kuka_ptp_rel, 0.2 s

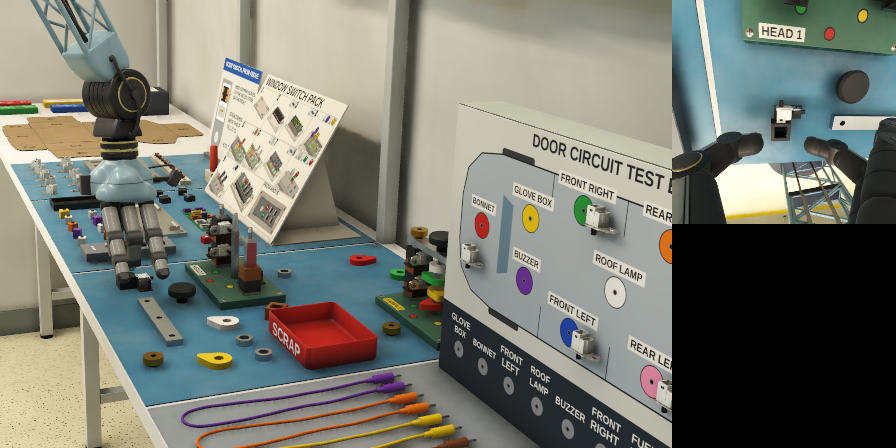R joints -46 25 -25 130 8 31 114, 492 168 39, -2 -13 -99, -13 -98 13, 48, tips 0 -37 158, 30 122 159, 0 35 160, -30 124 158. Torso joints 449. Base. Camera -37 -1268 564, 52 80 -28, 84 -54 4

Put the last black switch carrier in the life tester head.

PTP_REL {A1 0.21, A2 0.35, A3 0.20, A4 -0.09, A5 0.16, A6 -0.24, A7 -0.13}
GRIP(47.6)
SET_thumb({thumb_x 0.0, thumb_y 1.1, thumb_z -0.4})
SET_middle({middle_x 0.0, middle_y -1.8, middle_z 0.6})
